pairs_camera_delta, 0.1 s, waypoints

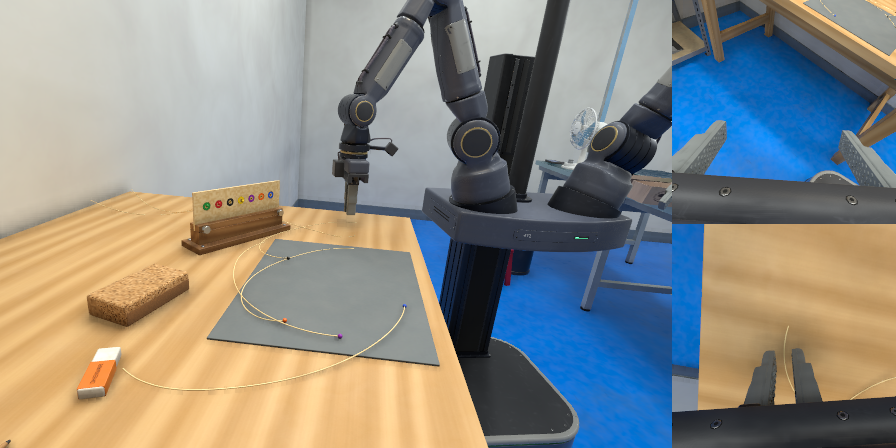R 33 -37 902, -6 95 31, 20 31 -93, 15. L 638 -18 655, -74 65 -20, -54 -39 75, 110. Camera 1077, 7 -95 -31

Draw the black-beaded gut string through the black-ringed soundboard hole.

R: position x=-13 y=+12 z=+2 | L: position x=-1 y=+0 z=+0
